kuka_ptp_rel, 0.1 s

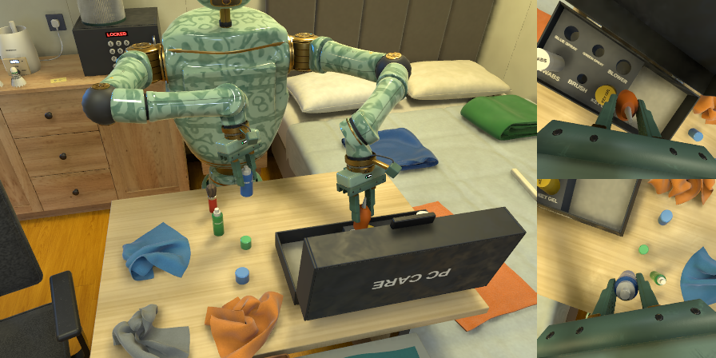R joints 105 20 -94 115 -130 95 -145, 438 -3 170, 22 13 -97, 54 -84 1, 33. L joints 108 38 -103 84 -124 91 -140, 621 249 159, 24 8 -97, 34 -94 0, 33. Torso joints 270. Base. Camera 1304 -125 811, -79 16 -59, 20 98 0

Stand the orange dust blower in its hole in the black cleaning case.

R: PTP_REL {A1 -1.31, A2 -2.07, A3 -0.02, A4 -1.60, A5 -1.26, A6 0.14, A7 -0.06}
R: GRIP(29.1)
L: PTP_REL {A1 -0.55, A2 -1.07, A3 0.12, A4 -3.85, A5 0.51, A6 -0.42, A7 -1.20}
L: GRIP(29.5)
